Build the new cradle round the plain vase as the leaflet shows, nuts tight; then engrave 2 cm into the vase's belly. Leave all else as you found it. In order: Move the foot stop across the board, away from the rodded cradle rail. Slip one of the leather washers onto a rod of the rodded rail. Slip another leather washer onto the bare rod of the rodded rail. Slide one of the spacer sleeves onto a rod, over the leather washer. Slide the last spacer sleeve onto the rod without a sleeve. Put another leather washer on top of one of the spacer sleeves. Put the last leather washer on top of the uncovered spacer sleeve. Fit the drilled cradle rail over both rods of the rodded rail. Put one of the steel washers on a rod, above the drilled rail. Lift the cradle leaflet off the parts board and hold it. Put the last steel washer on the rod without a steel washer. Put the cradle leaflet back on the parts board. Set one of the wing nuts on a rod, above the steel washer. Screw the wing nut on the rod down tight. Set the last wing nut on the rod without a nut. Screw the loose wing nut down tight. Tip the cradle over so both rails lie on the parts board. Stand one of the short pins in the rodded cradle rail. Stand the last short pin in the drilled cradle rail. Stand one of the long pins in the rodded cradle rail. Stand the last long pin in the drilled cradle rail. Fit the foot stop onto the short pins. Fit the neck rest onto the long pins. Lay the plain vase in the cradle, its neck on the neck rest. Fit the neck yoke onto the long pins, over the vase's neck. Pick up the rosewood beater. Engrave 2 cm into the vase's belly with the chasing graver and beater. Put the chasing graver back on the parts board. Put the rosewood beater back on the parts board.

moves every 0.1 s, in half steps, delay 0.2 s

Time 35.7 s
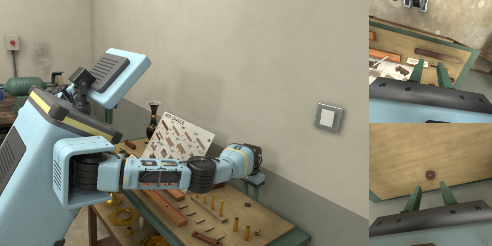C517 R581662520517598512440501580044e518606457 L409614595500600500439500579032e343589623

R498536506502498501500
R500532503
R500526500
R500522500
R499512502
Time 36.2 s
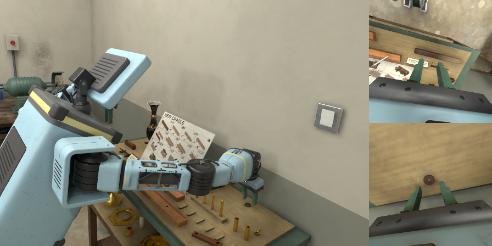C517 R581670521516598513440500580044e518610459 L409614595500600500439500579032e343589623

R499504502
hold
hold
R500500500500500500497
hold
R500500500500500500497
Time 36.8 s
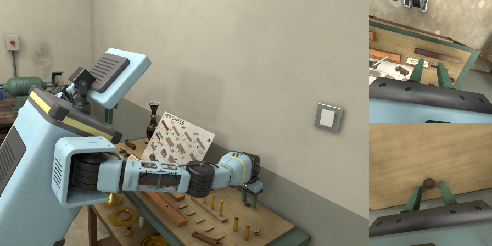C517 R581672521517598513440500580044e518611459 L409614595500600500439500579032e343589623

R500500500500500500497
hold
R500500500500500500497
hold
R500500500500500500497
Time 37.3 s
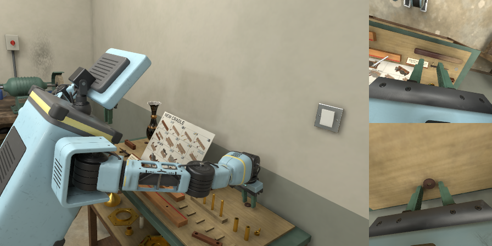C517 R581672521517598513440500580035e518611459 L409614595500600500439500579032e343589623

hold
R500500500500500500497
hold
R500500500500500500497
hold
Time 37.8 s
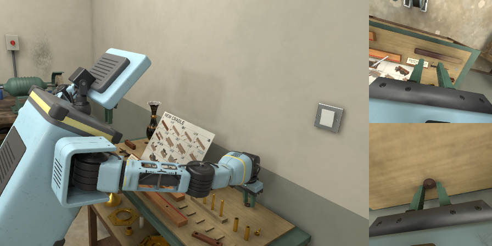C517 R581672521517598513440500580029e518611459 L409614595500600500439500579032e343589623

R500500500500500500497
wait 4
R490478503
R478454506e509474479
R452442513e509466462
R424446517 L500500500
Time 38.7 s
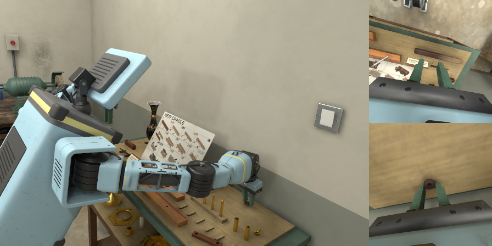C517 R579669522517598513440500580026e518610458 L409614595500600500439500579032e343589623

R411448520
R410448522
R409450523
R409448523
R409448523e500472500
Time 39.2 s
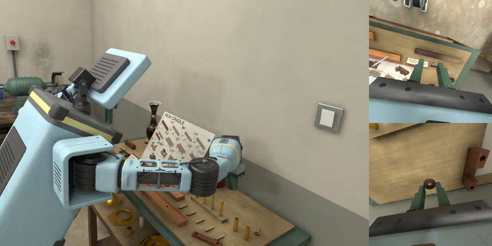C517 R558654527517598513440500580026e520603448 L409614595500600500439500579032e343589623

R409448523e499472504
R407448522e499474512
R408448525e497474520
R408450528e495472529
R408454531e494474538
